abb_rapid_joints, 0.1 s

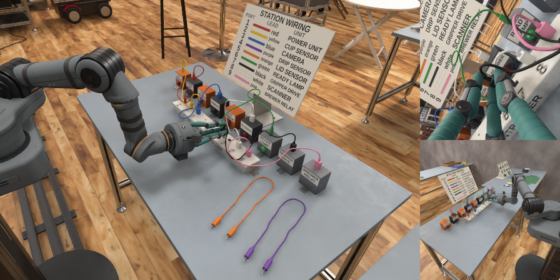R joints -51 101 69 103 103 88 -1, 675 -147 101, 98 -1 -19, -6 -95 -30, 20. Torso joints 755. Base. Camera 180 -791 694, 45 65 -62, 82 -57 0
MoveAbsJ [-50.8,100.8,69.0,102.8,103.0,88.0,-1.2], vmax, fine, tool0;
g_MoveTo 19.8;
Set_torso [754.8];
Set_base [0.0,0.0,0.0];

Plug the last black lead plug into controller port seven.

MoveAbsJ [-49.7,96.6,71.1,98.0,106.9,84.8,1.8], vmax, fine, tool0;
g_MoveTo 0.0;
Set_torso [756.4];
Set_base [0.1,-0.2,0.0];
